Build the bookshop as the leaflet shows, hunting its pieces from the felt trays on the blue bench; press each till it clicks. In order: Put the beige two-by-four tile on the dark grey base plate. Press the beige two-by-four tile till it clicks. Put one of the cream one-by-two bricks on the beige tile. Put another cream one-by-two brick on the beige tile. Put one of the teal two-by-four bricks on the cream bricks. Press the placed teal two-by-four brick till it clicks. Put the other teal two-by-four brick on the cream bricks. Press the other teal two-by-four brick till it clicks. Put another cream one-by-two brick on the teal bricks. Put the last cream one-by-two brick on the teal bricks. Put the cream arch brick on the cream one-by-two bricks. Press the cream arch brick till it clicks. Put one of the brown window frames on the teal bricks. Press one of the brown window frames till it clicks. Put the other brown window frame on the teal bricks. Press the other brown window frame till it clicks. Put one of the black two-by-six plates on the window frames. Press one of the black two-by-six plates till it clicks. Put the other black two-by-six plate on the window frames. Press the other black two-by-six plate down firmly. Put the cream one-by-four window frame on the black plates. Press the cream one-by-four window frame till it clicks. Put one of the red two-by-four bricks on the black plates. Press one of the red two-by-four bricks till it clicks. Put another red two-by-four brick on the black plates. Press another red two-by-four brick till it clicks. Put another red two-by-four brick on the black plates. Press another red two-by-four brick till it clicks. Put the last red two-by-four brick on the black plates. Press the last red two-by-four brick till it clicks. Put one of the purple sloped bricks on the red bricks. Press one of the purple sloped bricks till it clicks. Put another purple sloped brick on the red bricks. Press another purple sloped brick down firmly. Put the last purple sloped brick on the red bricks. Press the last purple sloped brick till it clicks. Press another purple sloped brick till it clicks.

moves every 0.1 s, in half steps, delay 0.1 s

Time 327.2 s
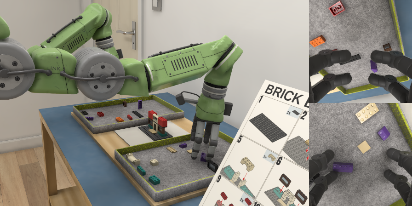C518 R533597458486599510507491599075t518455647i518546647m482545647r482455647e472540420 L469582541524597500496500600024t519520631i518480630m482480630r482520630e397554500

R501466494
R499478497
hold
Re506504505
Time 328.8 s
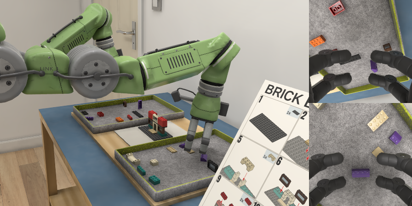C518 R529596452483598504520500598043t518469636i518528630m482528630r482472630e469539418 L469582541524597500496500600024t519520631i518480630m482480630r482520630e397554500

Rt500502495i500498500m500498500r500502500
Rt500504495i500494498m500494498r500506498
Rt500502499i500501500m500501500r500499500
Rr500498501
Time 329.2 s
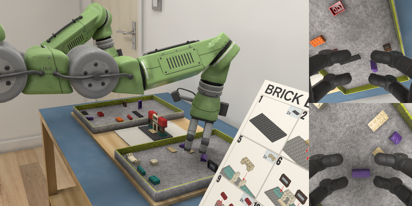C518 R529596452483598504520500598038t518471630i518524630m482525630r482475630e469539418 L469582541524597500496500600024t519520631i518480630m482480630r482520630e397554500

Rm500504501
hold
hold
R498516499
R498532499
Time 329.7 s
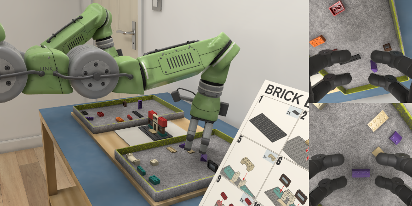C518 R529596452483598504520500598040t518472631i518528630m482528630r482472631e469539418 L469582541524597500496500600024t519520631i518480630m482480630r482520630e397554500

R498538499
R498528499
R498516499
hold
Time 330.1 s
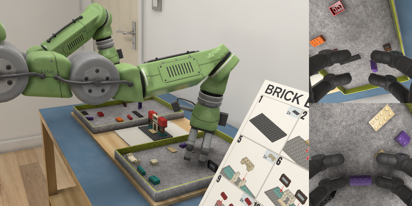C518 R529603452483598504520500598040t518472631i518528630m482528630r482473631e469542418 L469582541524597500496500600024t519520631i518480630m482480630r482520630e397554500

hold
Rt500504500i500498500m500497500r500503500
Rt500507500i500495500m500495500r500505500
Rt500506500
